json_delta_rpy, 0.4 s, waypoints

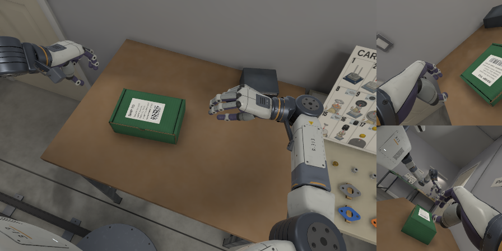R 541 -248 977, -15 79 -59, -14 58 80, 26, tips 15 26 125, 24 67 125, 6 67 125, -10 40 66, -21 39 59. L 525 145 996, 18 -2 -98, -98 12 -18, 45, tips 15 -17 124, 23 -77 125, 6 -77 125, -10 -40 66, -22 -39 60. Camera 189 -283 1513, 47 16 -87, 34 -94 1

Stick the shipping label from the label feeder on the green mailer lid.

{"done": true}
